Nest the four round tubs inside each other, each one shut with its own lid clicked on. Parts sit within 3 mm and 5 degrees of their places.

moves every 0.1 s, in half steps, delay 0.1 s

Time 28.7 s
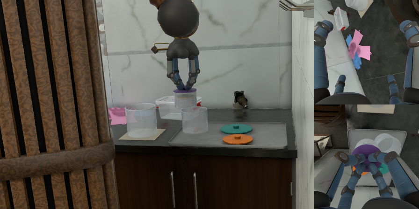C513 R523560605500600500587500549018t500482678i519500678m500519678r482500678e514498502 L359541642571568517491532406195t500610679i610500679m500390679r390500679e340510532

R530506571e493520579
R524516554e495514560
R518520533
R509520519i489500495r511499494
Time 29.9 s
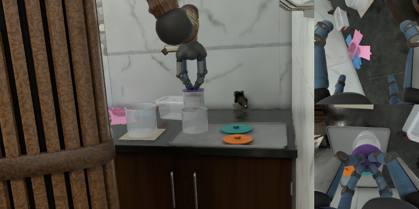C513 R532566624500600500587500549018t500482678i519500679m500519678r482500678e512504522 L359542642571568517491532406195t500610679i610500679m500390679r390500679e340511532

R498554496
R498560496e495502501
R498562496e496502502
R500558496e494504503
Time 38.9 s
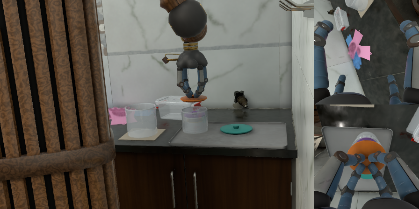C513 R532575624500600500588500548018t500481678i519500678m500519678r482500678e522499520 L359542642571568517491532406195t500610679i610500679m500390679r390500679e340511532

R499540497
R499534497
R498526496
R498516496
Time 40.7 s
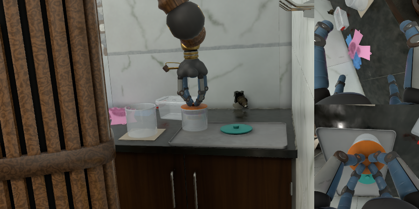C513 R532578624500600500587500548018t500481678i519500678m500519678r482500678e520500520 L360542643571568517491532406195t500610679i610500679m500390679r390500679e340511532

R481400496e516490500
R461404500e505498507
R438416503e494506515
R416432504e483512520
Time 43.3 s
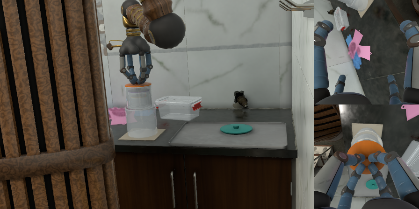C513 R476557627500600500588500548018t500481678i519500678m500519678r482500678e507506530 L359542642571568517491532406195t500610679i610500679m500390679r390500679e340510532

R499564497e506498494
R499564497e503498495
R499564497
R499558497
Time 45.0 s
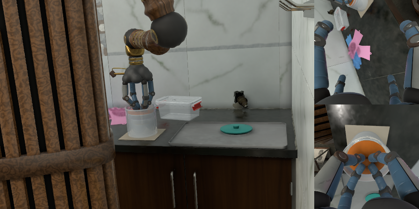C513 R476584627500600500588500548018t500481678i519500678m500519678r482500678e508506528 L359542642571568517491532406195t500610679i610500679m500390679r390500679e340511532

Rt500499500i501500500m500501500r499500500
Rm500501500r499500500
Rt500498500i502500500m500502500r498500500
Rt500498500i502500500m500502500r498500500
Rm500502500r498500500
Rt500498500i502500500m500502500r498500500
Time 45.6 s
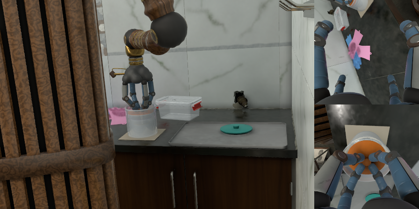C513 R476585627500600500587500548023t500479678i521500678m500521678r479500678e508506528 L359542642571568517491532406195t500610679i610500679m500390679r390500679e340511532

R499498497t500498500i502500500m500502500r498500500
R499486497m500502500r498500500
R502468497t500498500i502500500m500502500r497500500
R517452494505500499500m500502501
R538444490511500497500t500498501i502500501r498500501e540482475
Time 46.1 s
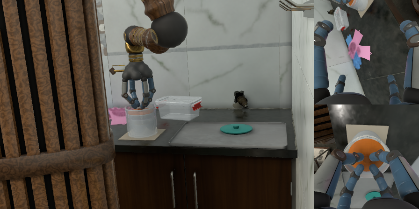C513 R476580627500600501587500548027t500476678i524500678m500523678r477500678e508506528 L359542642571568517491532406195t500610679i610500679m500390679r390500679e340511532

R567458484516500496500e559470455
R594480481520500493500m500501500r499500501e564460438
R604496480521500492500e561456431
R606502481522500490500e550456434
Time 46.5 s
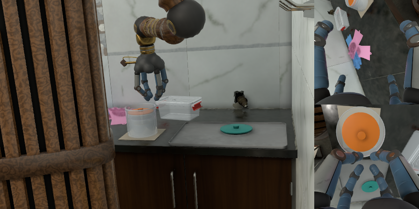C513 R493573624505599514587489548030t500475679i525500679m500525679r475500679e520499517 L359541642571568517491532406195t500610679i610500679m500390679r390500679e340511532

R603506482516500489500e539462446
R601510482510500487500e532468461
R601514482503500490500e528474477
R602514483498502492500e526476487
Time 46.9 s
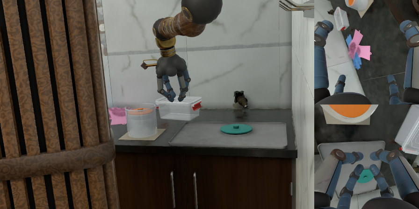C513 R517575621513596524586477546031t500475679i525500679m500525679r475500679e530490505 L359542642571568517491532406195t500610679i610500679m500390679r390500679e340511532

R602516483498502492500e525478494
R602520483497500494500e525480496
R601524482495500497500e526482506
R600526484490502501500e531482518
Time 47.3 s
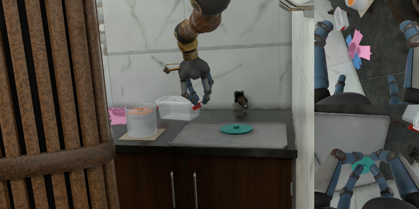C513 R541579618518596520585475546031t500475679i525500679m500525679r475500679e536485503 L359542642571568517491532406195t500610679i610500679m500390679r390500679e340510532

R600530484486502508500e537482536
R597536485483500513500e542480548
R588540489484500516500e537482559
R575544491484500516500
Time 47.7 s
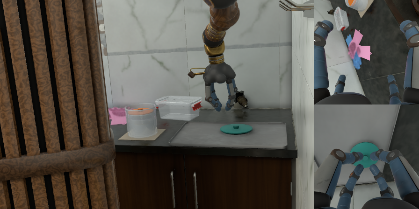C513 R563588615510599509587487548031t500475679i525500679m500525679r475500679e544481510 L359542642571568517491532406195t500610679i610500679m500390679r390500679e340511532

R549542492487500514500
R525534494492500509500
R507516495497500505500
R500502496
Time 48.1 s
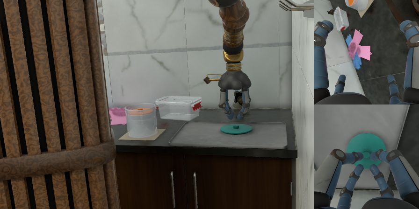C513 R573597614500600500587500549031t500475679i525500679m500525679r475500679e548479523 L360542642571568517491532406195t500610679i610500679m500390679r390500679e340510532

hold
hold
R498510499
R498526499
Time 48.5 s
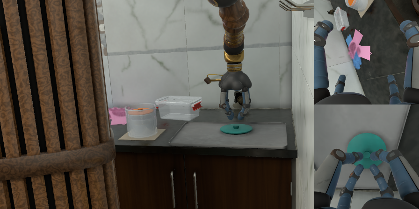C513 R573597613500600500587500549031t500475679i525500679m500525679r475500679e548480523 L359541642571568517491532406195t500610679i610500679m500390679r390500679e340510532

R498534499
R498536499
R498530496
R498520496
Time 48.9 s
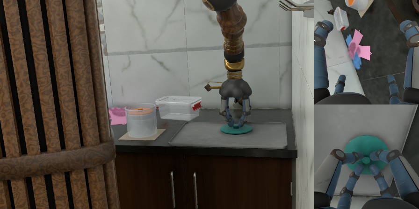C513 R572605614499600500587501549031t500475679i525500679m500525679r475500679e546482527 L359542642571568517491532406195t500610679i610500679m500390679r390500679e340510532

R499508497
hold
hold
Rt500503500i497500500m500498500r502500500
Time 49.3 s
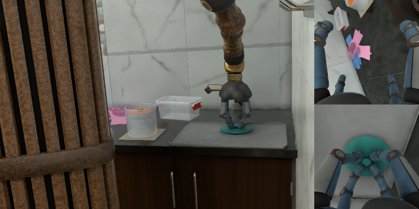C513 R573607613500600500587500549031t500475679i525500679m500525679r475500679e545483528 L359542642571568517491532406195t500610679i610500679m500390679r390500679e340510532

Rt500505500i495500500m500496500r505500500
hold
Rt500505500i495500500m500495500r505500500
Rt500505500i495500500m500495500r505500500
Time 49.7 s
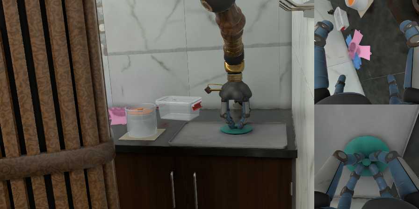C513 R573607614500600500587500549023t500479679i521500679m500522679r479500679e545483528 L359542642571568517491532406195t500610679i610500679m500390679r390500679e340510532

Rt500500499i495500500m500495500r505500500
Rt500502499i497500499m500498499r502500499
Rt500505497i493500496m500494496r507500496
Rt500509496i489500493m500490494r511501493
Rt500509496i488500493m500489494r512500493
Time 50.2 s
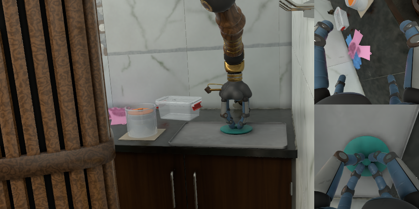C513 R573607614500600500587500549020t500480679i520500679m500519679r480500679e545483528 L359542642571568517491532406195t500610679i610500679m500390679r390500679e340510532

hold
hold
R499486497
R494470499
R477450500
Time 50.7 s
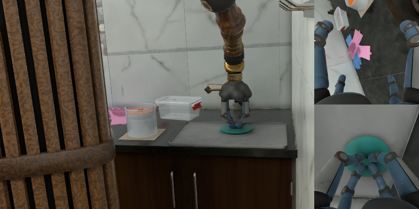C513 R572606614500600500587500549018t500482679i519500679m500519678r481500678e546483527 L359542642571568517491532406195t500610679i610500679m500390679r390500679e340510532

R457436503e512486472
R434432506
R415436511
R407444513
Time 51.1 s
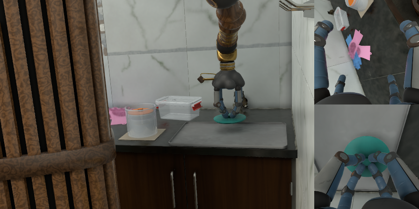C513 R564593615500600501587499549018t500482679i519500679m500519678r481500678e547480520 L359541642571568517491532406195t500610679i610500679m500390679r390500679e340511532

R405452512e494506499
R401456511e493508505
R401458511e488512509
R401462511e485516514
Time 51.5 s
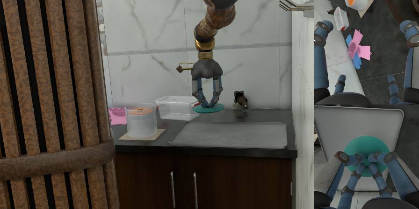C513 R543582618500600501587499549018t500482679i519500679m500519678r481500678e545482517 L359542642571568517491532406195t500610679i610500679m500390679r390500679e340511532

R398464512e483520518
R398464512e481522524
R398466512e478524529
R398470512e474526533
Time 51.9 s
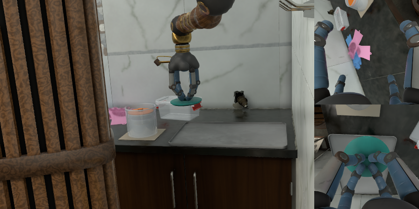C513 R520574621500600501587500549018t500482679i519500679m500519678r481500678e541486520 L359542642571568517491532406195t500610679i610500679m500390679r390500679e340511532

R398472512e470526536
R398472512e467528541
R396476511e461530542
R401480511e459530543
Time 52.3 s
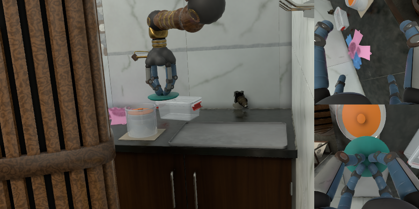C513 R498568624500600500587500549018t500482679i519500679m500519678r481500678e535491526 L359542642571568517491532406195t500610679i610500679m500390679r390500679e340511532

R411486510e458528540
R431494506e463524532
R454502503e473516522
R477504500
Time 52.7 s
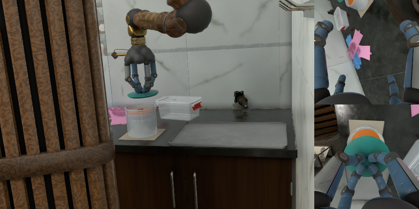C513 R479565627500600500587500549018t500482679i519500679m500519678r481500678e527497534 L359542642571568517491532406195t500610679i610500679m500390679r390500679e340511532

hold
hold
hold
R499510497
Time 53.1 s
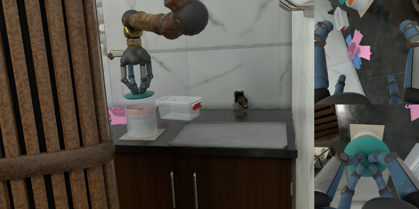C513 R476566627500600500587500549018t500482679i519500679m500519678r481500678e525498535 L359541642571568517491532406195t500610679i610500679m500390679r390500679e340511532

R499524497
R499536497
R499540497e495502504
R498534496e497502505
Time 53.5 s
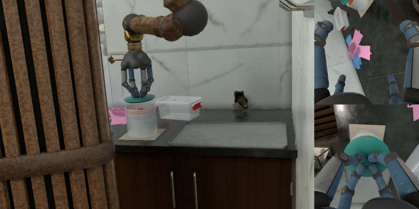C513 R476571627500600500587500549018t500482679i519500679m500519678r481500678e524499534 L359542642571568517491532406195t500610679i610500679m500390679r390500679e340511532

R499526497e495502504
R499518497
R499512497
R498510499
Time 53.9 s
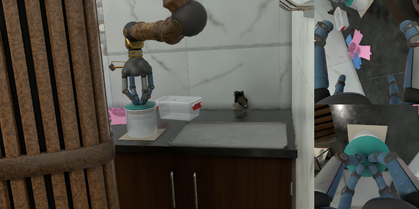C513 R476578627500600500587500549018t500482679i519500679m500519678r481500678e524499535 L359541642571568517491532406195t500610679i610500679m500390679r390500679e340511532

R498512499
R499516497
R499518497
hold
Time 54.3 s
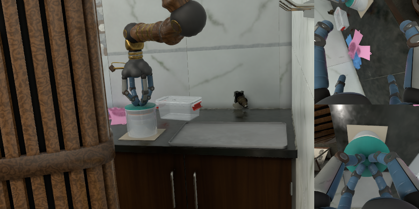C513 R476579627500600500587500549018t500482678i519501678m500519678r481501678e523499534 L359541642571568517491532406195t500610679i610500679m500390679r390500679e340510532

hold
R499508497
R499500497t500505497i491499496m500491496r509500496
R499500497t500502499i497500499m500497499r503500499
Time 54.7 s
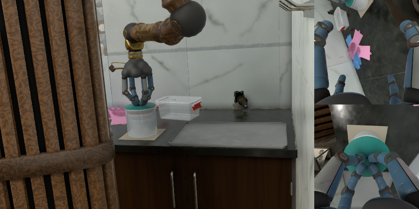C513 R476578627500600500587500549018t500482678i519501678m500519678r481501678e523499534 L359542642571568517491532406195t500610679i610500679m500390679r390500679e340511532

R499500497t500499500i501500500m500501500r499500500
Rt500499500i501500500
Rt500498500i502500500m500502500r498500500
Rt500498500i502500500m500503500r498500500
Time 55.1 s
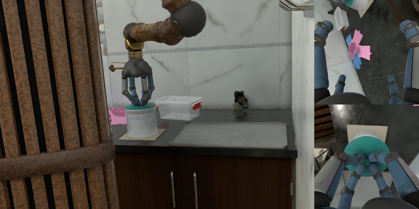C513 R476578627500600500587500549022t500480679i521501679m500521679r479501679e523499534 L359541642571568517491532406195t500610679i610500679m500390679r390500679e340511532

Rt500496500i504500500m500504500r496500500
Rt500496500i505500500m500504500r496500500
Rt500496500r496500500
Rt500497500i504500500r496500500
R499496497t500495500i505500500m500504500r495500500
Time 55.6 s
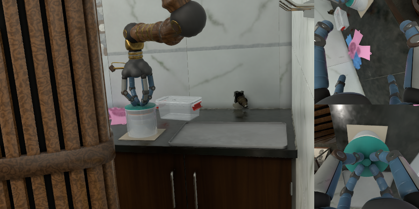C513 R476579627500600500587500549028t500477678i524501678m500524678r476501678e523499534 L359542642571568517491532406195t500610679i610500679m500390679r390500679e340511532

R499488497t500488500i511500500m500511500r491500500e503498506
R499474497t500486501i513500501m500515501r487500501e506496506
R498454496505500499500t500484501i516500501m500518501r483500501e511494497
R500438493510500499500t500485501i516499501m500518501r482500501e517490487
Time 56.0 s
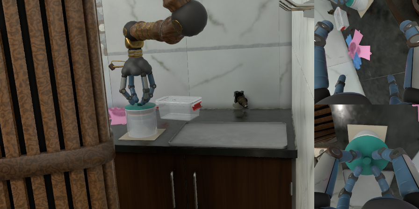C513 R476576627500600500587500549048t500466678i533501678m500533678r468501678e524498534 L359541642571568517491532406195t500610679i610500679m500390679r390500679e340511532

R501424487515500497500t500489500m500511500e527484474
R499414481522500499500m500506500e533478464
R497418477524500498500e534474457
R496428475523500497500e530474460
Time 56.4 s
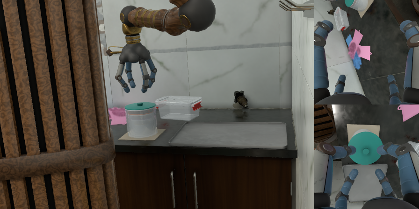C513 R476559625501599513587493548079t500451679i549500679m500549679r451501679e531494528 L359542642571568517491532406195t500610679i610500679m500390679r390500679e340511532

R497444482517500498500e523480469
R497462489512500500500e514488480
R499482495507500500500
R499494497
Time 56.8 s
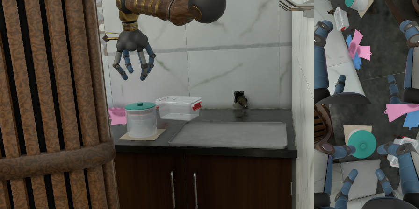C513 R475547622502596527587485547080t500450679i549500679m500549679r450501679e536490521 L359541642571568517491532406195t500610679i610500679m500390679r390500679e340510532

hold
hold
hold
hold
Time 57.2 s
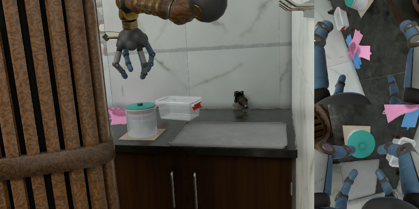C513 R475546622502596528587485546080t500450679i549500679m500549679r450501679e537489520 L359542642571568517491532406195t500610679i610500679m500390679r390500679e340510532

hold
hold
hold
hold
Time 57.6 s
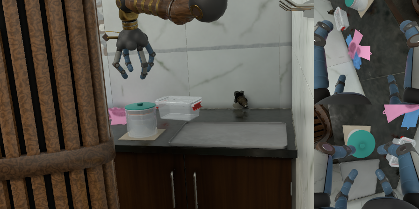C513 R476546622502596528587485546080t500450679i549500679m500549679r450501679e537489520 L359542642571568517491532406195t500610679i610500679m500390679r390500679e340510532

hold
hold
hold
hold
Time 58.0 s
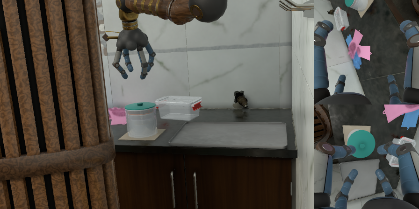C513 R476546622502596528587485546080t500450679i549500679m500549679r450501679e537489520 L359542642571568517491532406195t500610679i610500679m500390679r390500679e340510532

done
